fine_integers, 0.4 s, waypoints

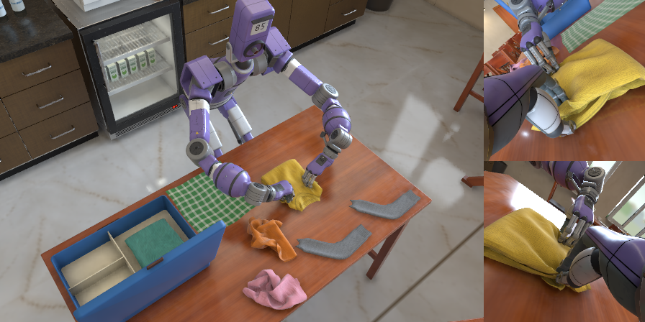R 622 -153 30, 3 32 -95, 8 94 32, 0, tips 14 38 125, 20 51 126, 5 50 127, -13 48 122. L 617 -5 21, 2 -15 -99, -9 98 -15, 32, tips 15 -23 124, 21 -71 125, 4 -71 125, -13 -71 121. Base. Camera 1311 -956 1486, -50 41 -77, 61 80 3
62207,-15315,3040,1351,30849,5114,0,1429,3773,12533,2009,5063,12568,451,4956,12653,-1294,4751,12201,61731,-455,2148,-1398,31196,-2346,3223,1518,-2348,12398,2101,-7060,12509,431,-7082,12471,-1254,-7098,12148,0,0,0

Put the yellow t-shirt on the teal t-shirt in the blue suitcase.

62227,-15319,2999,1351,30850,5109,0,1661,5693,11889,2006,3981,12242,479,4352,12342,-1294,4743,12199,61753,-430,2056,-1399,31198,-2319,2541,1513,-2668,12406,2092,-6605,12537,355,-6609,12518,-1256,-6657,12150,-5,11,-1
